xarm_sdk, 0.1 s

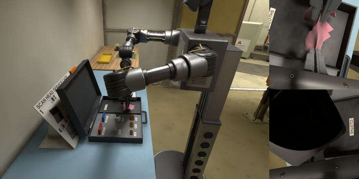R 457 -10 129, -4 17 -98, 98 19 -1, 3. L 434 58 81, 7 -41 -91, -98 -18 1, 3. Base. Camera 284 967 697, 10 -87 -47, -99 -13 3
right.set_servo_cartesian([456.7, -10.4, 128.6, -179.7, -10.0, 100.8])
right.set_gripper_position(26)
left.set_servo_cartesian([434.2, 58.0, 80.6, 179.5, -24.3, -79.6])
left.set_gripper_position(21)
base.move(0.0, 0.0, 0.0)

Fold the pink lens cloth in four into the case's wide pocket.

right.set_servo_cartesian([493.6, -5.6, 101.4, -180.2, -10.1, 103.4])
right.set_gripper_position(0)
left.set_servo_cartesian([460.1, 61.6, 55.6, 179.6, -22.7, -76.7])
left.set_gripper_position(36)
